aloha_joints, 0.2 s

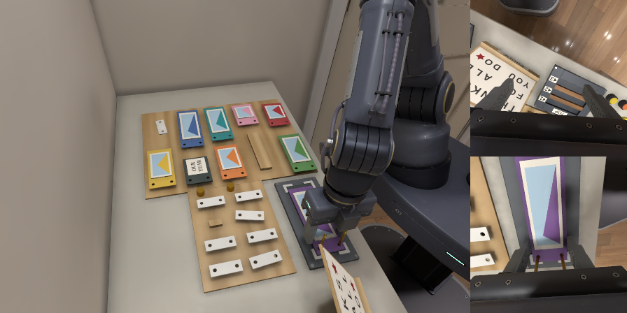R joints -13 30 7 112 -30 49 -27, 403 -109 20, 0 0 -100, -93 36 0, 57. L joints -15 19 0 86 -20 81 19, 460 183 196, 0 0 -100, 0 100 0, 110. Torso joints 415. Base. Camera 747 60 551, -42 -58 -70, -83 56 3
[-0.258, 0.333, 0.004, 1.503, -0.344, 1.409, 0.335, 1.00, -0.229, 0.524, 0.117, 1.960, -0.527, 0.852, -0.477, 0.52, 0.415, 0.000, 0.000, 0.000]

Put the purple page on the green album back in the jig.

[-0.258, 0.333, 0.004, 1.503, -0.344, 1.409, 0.335, 1.00, -0.228, 0.525, 0.117, 1.958, -0.526, 0.853, -0.479, 0.62, 0.415, 0.000, 0.000, 0.001]
